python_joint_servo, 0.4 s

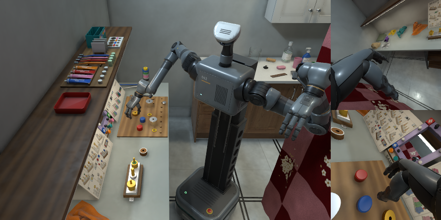R joints -67 66 17 121 42 -18 27, 284 -523 91, 1 1 -100, 99 -12 1, 57, tips 16 10 123, 27 83 125, 6 84 124, -13 40 66. L joints -24 67 89 135 107 -114 23, 266 441 545, 0 0 -100, -100 0 0, 96, tips 17 13 122, 29 -106 123, 6 -107 125, -18 -107 121. Torso joints 775. Base. Camera 1124 593 1158, -58 -56 -60, -69 72 0
right.servo_j([-1.165, 1.151, 0.290, 2.107, 0.737, -0.308, 0.473])
right.gripper.move(0.057)
right.move_thumb(0.016, 0.010, 0.123)
right.move_index(0.027, 0.083, 0.125)
right.move_middle(0.006, 0.084, 0.124)
right.move_ring(-0.013, 0.040, 0.066)
left.servo_j([-0.425, 1.177, 1.548, 2.362, 1.867, -1.990, 0.408])
left.gripper.move(0.096)
left.move_thumb(0.017, 0.013, 0.122)
left.move_index(0.029, -0.106, 0.123)
left.move_middle(0.006, -0.107, 0.125)
left.move_ring(-0.018, -0.107, 0.121)
torso.move(0.775)
base.move(0.000, 0.000, 0.000)

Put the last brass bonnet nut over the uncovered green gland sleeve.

right.servo_j([-1.153, 1.008, 0.421, 1.963, 1.392, -0.390, -0.294])
right.move_thumb(0.017, 0.010, 0.123)
right.move_index(0.027, 0.083, 0.124)
right.move_middle(0.006, 0.084, 0.125)
left.servo_j([-0.425, 1.178, 1.547, 2.362, 1.866, -1.989, 0.409])
